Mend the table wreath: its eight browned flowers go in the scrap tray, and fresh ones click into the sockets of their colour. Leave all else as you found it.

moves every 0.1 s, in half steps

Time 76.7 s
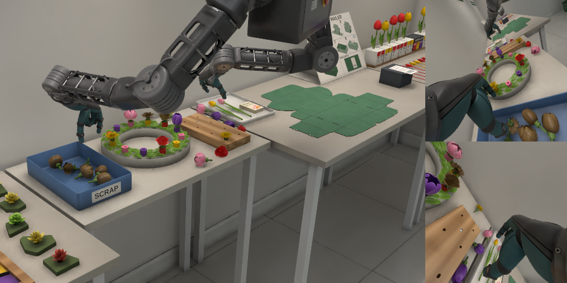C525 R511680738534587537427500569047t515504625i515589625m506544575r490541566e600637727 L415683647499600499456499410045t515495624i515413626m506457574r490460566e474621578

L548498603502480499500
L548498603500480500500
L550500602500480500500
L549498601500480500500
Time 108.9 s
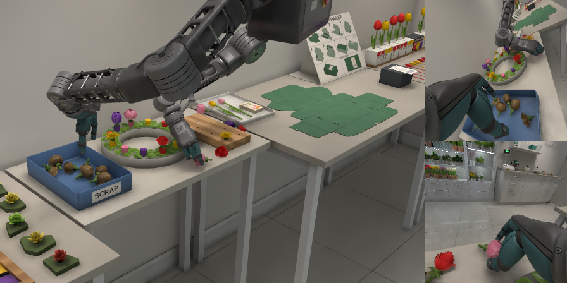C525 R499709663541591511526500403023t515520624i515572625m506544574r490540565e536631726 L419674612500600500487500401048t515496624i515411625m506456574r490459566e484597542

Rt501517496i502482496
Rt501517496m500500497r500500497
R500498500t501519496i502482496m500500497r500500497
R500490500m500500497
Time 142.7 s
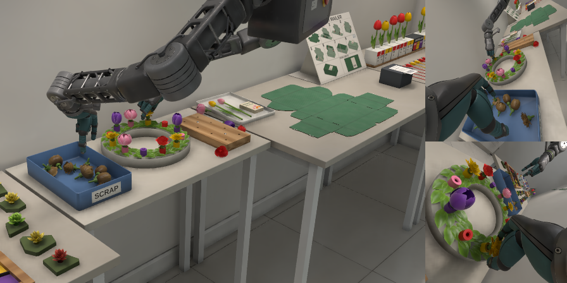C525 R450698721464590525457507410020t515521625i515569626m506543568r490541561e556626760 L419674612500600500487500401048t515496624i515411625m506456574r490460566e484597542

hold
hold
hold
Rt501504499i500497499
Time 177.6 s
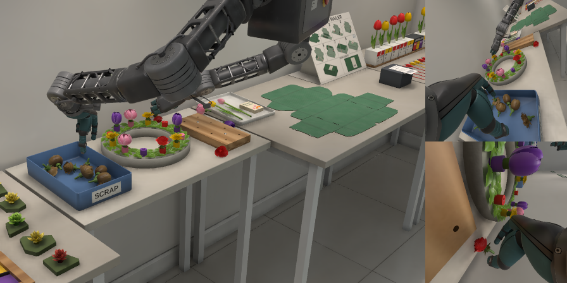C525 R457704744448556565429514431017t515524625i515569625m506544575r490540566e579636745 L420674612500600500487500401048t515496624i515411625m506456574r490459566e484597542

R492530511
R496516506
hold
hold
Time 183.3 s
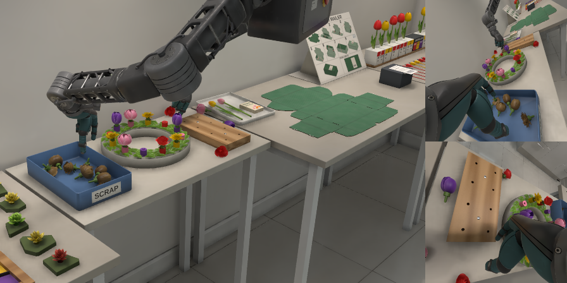C525 R477696740466583543520551417034t515513625i515581626m506544574r490541566e557608779 L420674612500600500487500401048t515496624i515411625m506456574r490459566e484597542

R493500521516470479500
R494500521516470479500
R494500521516470479500
R494500519516470479500
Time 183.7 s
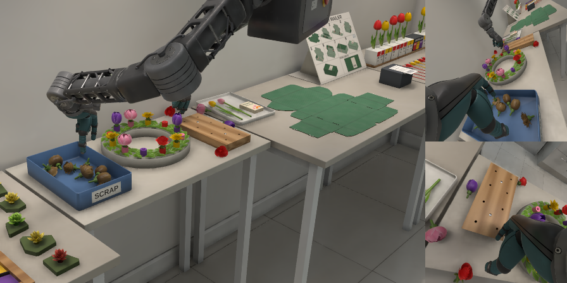C525 R475697745468583546544555430036t515512625i515581626m506544574r490541566e549607777 L419674612500600500487500401048t515496624i515411625m506456574r490460566e484597542

R492498520514470480500
R494500521516470479500
R495500522516470479500
R494502521516470479500
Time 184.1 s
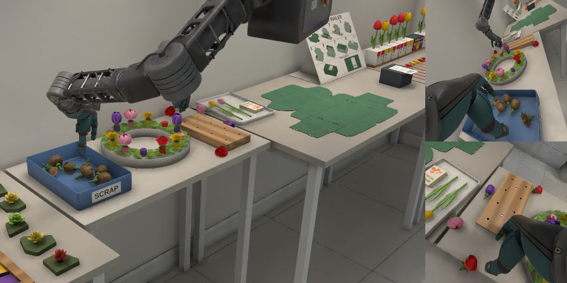C525 R474696749470583548566554448036t515512625i515581626m506544574r490541566e541606774 L419674612500600500487500401048t515496624i515411625m506456574r490459566e484597542

R494502521516472479500
R494500519516472479500
R494502519516470479500
R494502521516470479500
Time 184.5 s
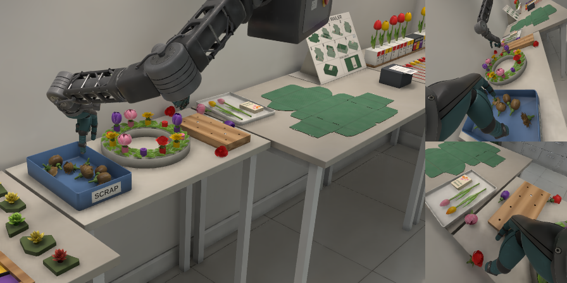C525 R473697753472581551582548469036t515512625i515581626m506544574r490541566e534605770 L419674612500600500487500401048t515496624i515411625m506456574r490460566e484597542

R494504521516470479500
R496506520516470479500
R495508518516470479500
R495510518514470480500
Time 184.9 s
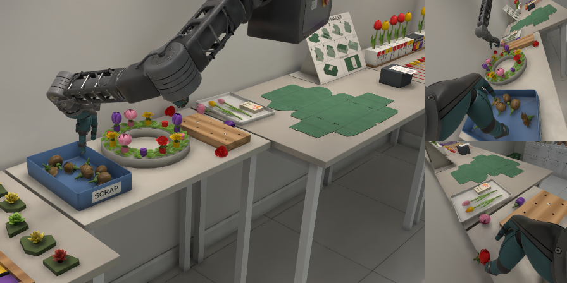C525 R472698757473579554593537492036t515512625i515581626m506544574r490541566e528605764 L419674612500600500487500401048t515496624i515411625m506456574r490459566e484597542

R496512515514470480500
R498516510516470479500
R497520504517470480500
R499520498515472481500
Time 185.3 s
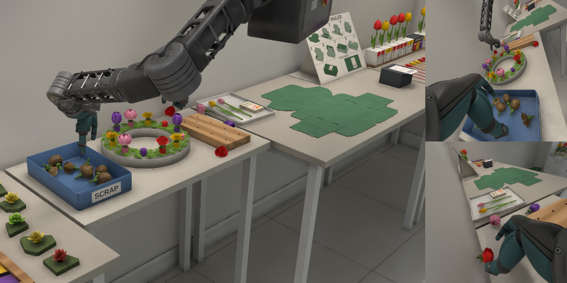C525 R471702759472577557596523516036t515512625i515581626m506544574r490541566e523607758 L419674612500600500487500401048t515496624i515411625m506456574r490459566e484597542

R500514500510482488500
hold
hold
R500498500500500500500
hold
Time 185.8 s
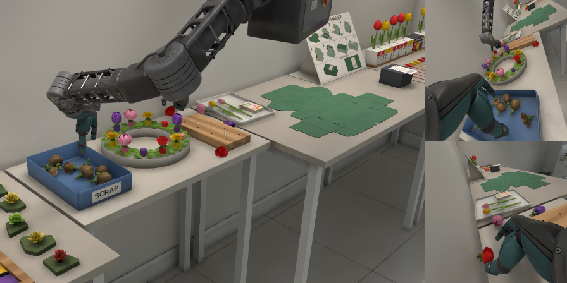C525 R472703759472577558596519522036t515512625i515581626m506544574r490541566e522608754 L419674612500600500487500401048t515496624i515411625m506456574r490460566e484597542

R496510506499498498500t500501500
R490530520497494499500
R487540529496494500500
R488536526
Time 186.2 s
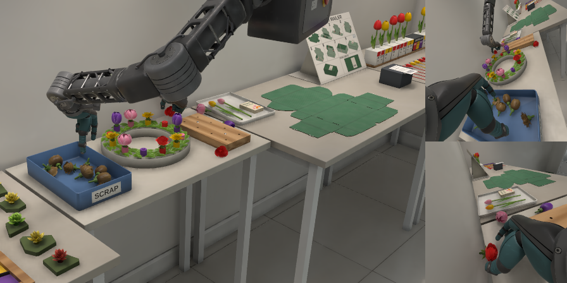C525 R470708763471578556595519524035t515512625i515581626m506544574r490541566e521610752 L419674612500600500487500401048t515496624i515411625m506456574r490460566e484597542

R491522518
R495510507
hold
R500500500
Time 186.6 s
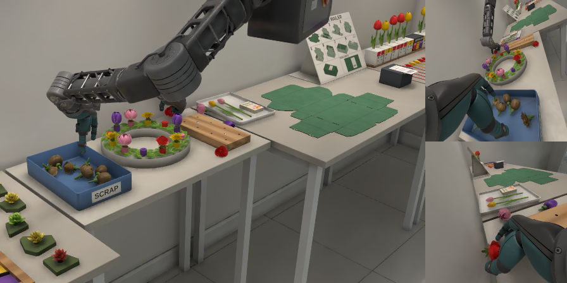C525 R469710764471578555595519524035t515512625i515581626m506544574r490541566e521611749 L419674612500600500487500401048t515496624i515411625m506456574r490460566e484597542

hold
Rt500506500i500494500
Rt500512500i500488500
Ri500489500
Rt500504499i500495499m500500499r500500499
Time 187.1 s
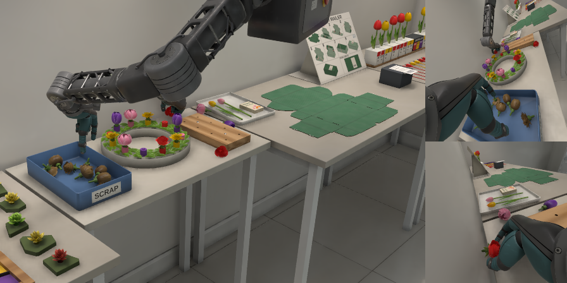C525 R469710764470578555595519524022t515521625i515572626m506544574r490541566e521611749 L419674612500600500487500401048t515496624i515411625m506456574r490459566e484597542

Rt500505499i500495499m500500497r500500497
hold
Rt500505499i500495499m500500497r500500497
R500494500t500506499i500495499m500500497r500500497
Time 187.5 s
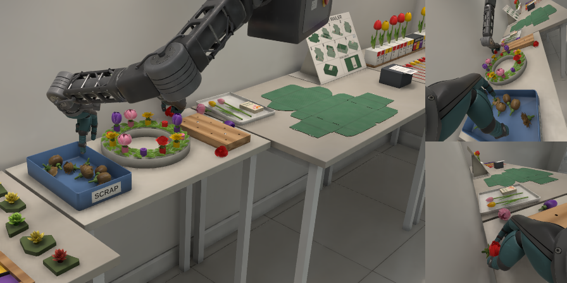C525 R469710764470578555595519524019t515523624i515570625m506544571r490541563e521611749 L419674612500600500487500401048t515496624i515411625m506456574r490460566e484597542

R500486500m500500497
R500472500i501495499m500500497r500500497
R500462500i501494499m500500497r500501498e497476530
R500454500r500501498
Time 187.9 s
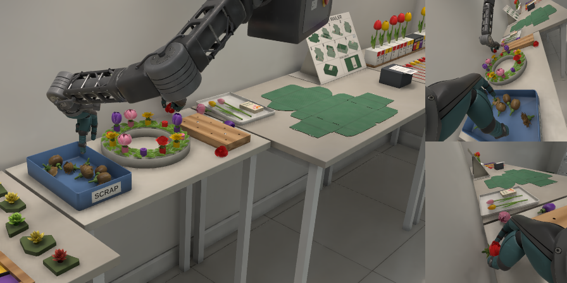C525 R469706764470578555595519524018t515523624i515569625m506544567r490541560e521608753 L419674612500600500487500401048t515496624i515411625m506456574r490460566e484597542

R500454500t501506499
R500470500
R500488500
hold
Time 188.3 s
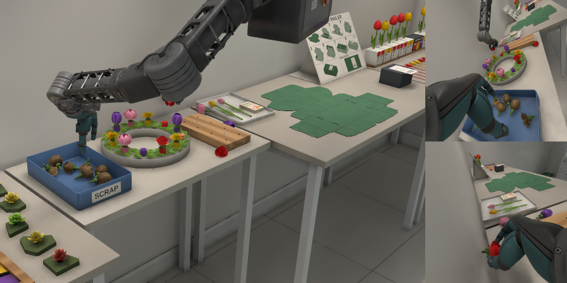C525 R469699764470578555595519524017t515524624i515569625m506544566r490542559e522604758 L419674612500600500487500401048t515496624i515411625m506456574r490459566e484597542

hold
hold
R499492494494512505500
R499484485486526512500
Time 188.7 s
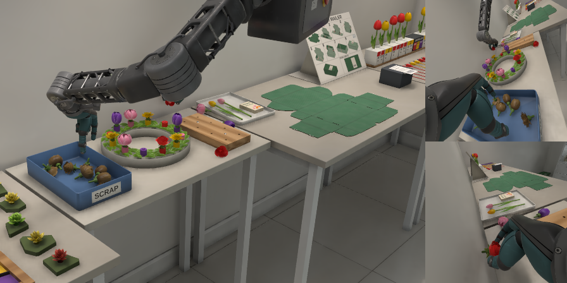C525 R469698763472579555596522519017t515524624i515569625m506544566r490542559e522604758 L420674612500600500487500401048t515496624i515411625m506456574r490459566e484597542

R497484479481534516500
R498490474481534516500
R498496470481534516500
R499496467481534516500
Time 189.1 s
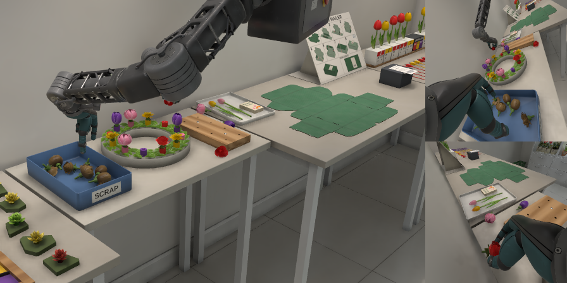C525 R468696758475583550594533492017t515524624i515569625m506544566r490542559e524604762 L419674612500600500487500401048t515496624i515411625m506456574r490460566e484597542

R498496470480534514500
R498494470480534514500
R498494470481534516500
R499494471481534516500
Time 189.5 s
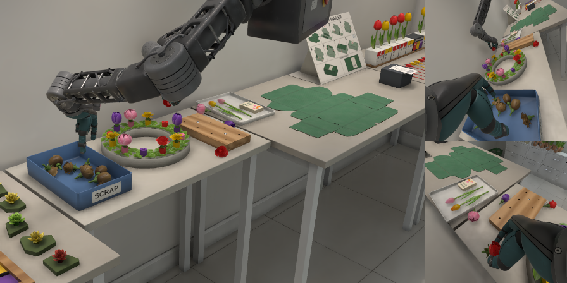C525 R468695751478587545585540465017t515524624i515569625m506544566r490542559e528605765 L419674612500600500487500401048t515496624i515411625m506456574r490460566e484597542

R499494471481534516500
R498492472481534516500
R498492470481534516500
R498492470481534516500e528502520
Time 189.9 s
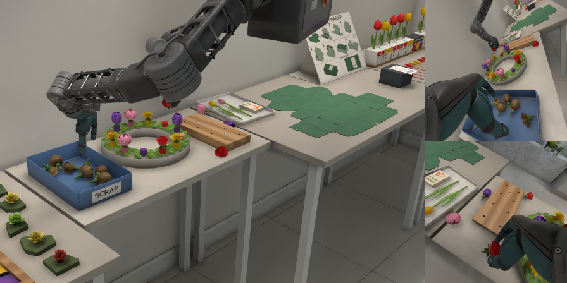C525 R468694745478590539569542441017t515524624i515569625m506544566r490542559e533606768 L419674612500600500487500401048t515496624i515411625m506456574r490459566e484597542

R498492470481532516500
R499492471481532516500
R501492470481534516500
R501492470481534516500
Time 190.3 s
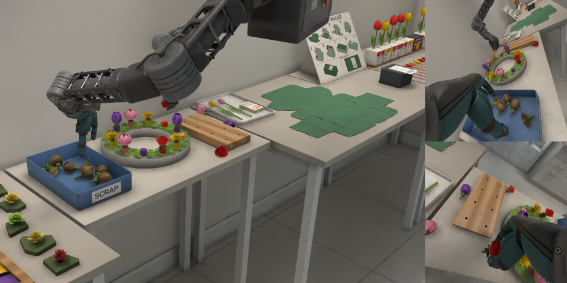C525 R468692739477592532548540422017t515524624i515569625m506544566r490542559e540607772 L419674612500600500487500401048t515496624i515411625m506456574r490460566e484597542

R499492471481534516500
R499492471481534516500
R498492470481534516500
R501492470481532516500
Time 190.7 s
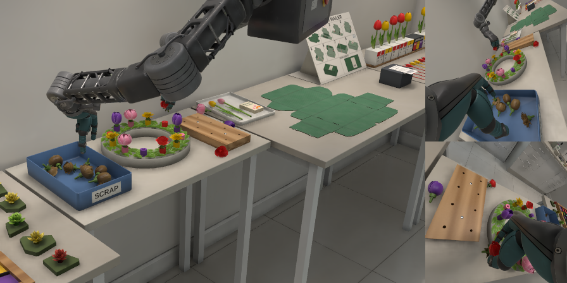C525 R468691733474593526524533409017t515524624i515569625m506544566r490542559e547609775 L419674612500600500487500401048t515496624i515411625m506456574r490459566e484597542

R501494470481532516500
R501494470481534516500
R501494470481534516500
R500494469481534516500
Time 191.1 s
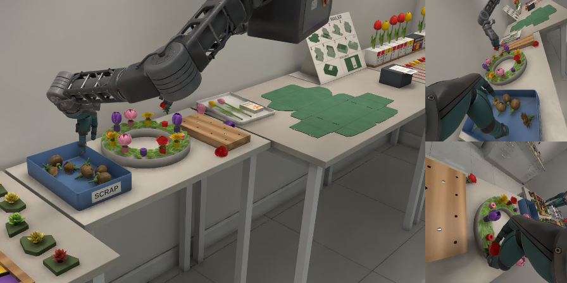C525 R468689726469593521498521402017t515524624i515569625m506544566r490542559e556612776 L419674612500600500487500401048t515496624i515411625m506456574r490459566e484597542

R501494470481534516500
R500496469481534516500
R500496469481532516500
R500498469481532516500
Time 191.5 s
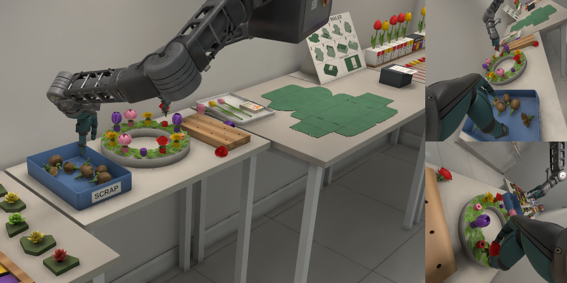C525 R467688720464592516474507404017t515524624i515569625m506544566r490542559e564615775 L419674612500600500487500401048t515496624i515411625m506456574r490459566e484597542

R500506473481534516500
R501512479483532515500
R503510488490520512500
hold
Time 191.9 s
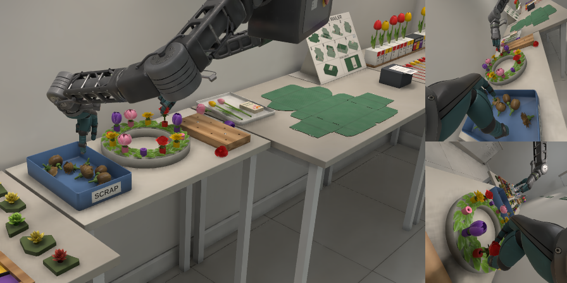C525 R468689716459590515457495410017t515524624i515569625m506544566r490542559e571620771 L420674612500600500487500401048t515496624i515411625m506456574r490459566e484597542

R498500501
R498500501500500500500
hold
hold
R501500502501500502500
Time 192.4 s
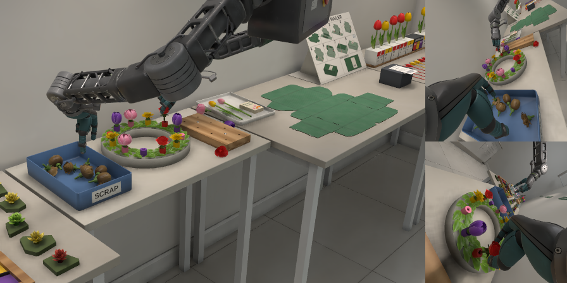C525 R467689716459590515457495410017t515524624i515569625m506544566r490542559e572620771 L419674612500600500487500401048t515496624i515411625m506456574r490460566e484597542

R504502503502500504500
R503508501
R501514502
R498518501
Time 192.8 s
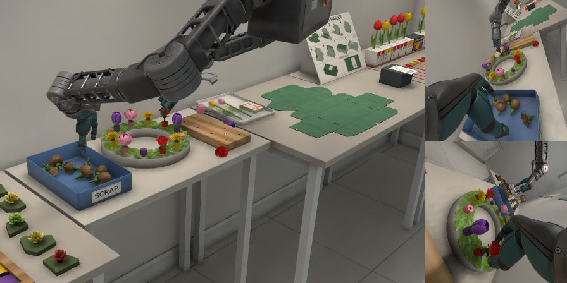C525 R468691717457589515457495410017t515524624i515569625m506544566r490542559e572621771 L419674612500600500487500401048t515496624i515411625m506456574r490460566e484597542

R500518500
R502516499
R500512500
hold
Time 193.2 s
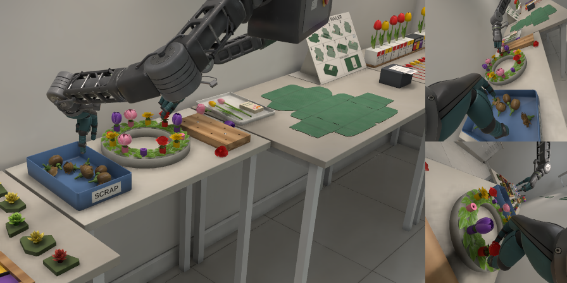C525 R468694717457589515457495410017t515524624i515569625m506544566r490542559e572621770 L419674612500600500487500401048t515496624i515411625m506456574r490460566e484597542

hold
R500500500
hold
Rt501505499i500496499
Rt500502500i500498500
